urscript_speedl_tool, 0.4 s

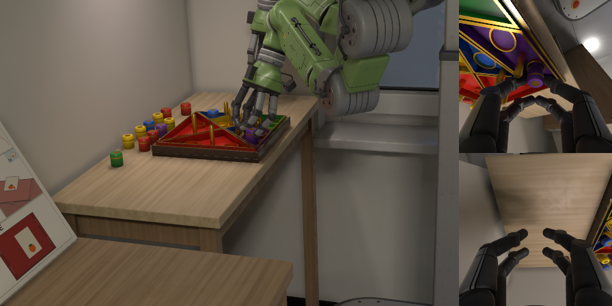R 55 487 2008, -16 98 6, -35 0 -94, 24, tips 18 -20 146, 18 20 146, -18 20 146, -18 -20 146. L 4 538 1627, -39 89 -25, 54 0 -84, 22, tips 18 18 146, 18 -20 146, -18 -7 142, -18 7 143. Base. Camera 1340, -2 34 94, 100 6 0

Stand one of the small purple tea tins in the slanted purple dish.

speedl(in_tool([0.000, 0.000, 0.000, 0.00, 0.00, 0.00]), a=5) # right
rq_move(206) # right
set_thumb([0.000, 0.000, 0.000]) # right
set_index([0.000, 0.000, 0.000]) # right
set_middle([0.000, 0.000, 0.000]) # right
set_ring([0.000, 0.000, 0.000]) # right
speedl(in_tool([0.008, 0.001, 0.015, 0.00, 0.00, 0.00]), a=5) # left
rq_move(240) # left
set_thumb([0.000, 0.000, 0.000]) # left
set_index([0.000, 0.000, 0.000]) # left
set_middle([0.000, 0.000, 0.000]) # left
set_ring([0.000, 0.000, 0.000]) # left
set_base([0.000, 0.000, 0.000])
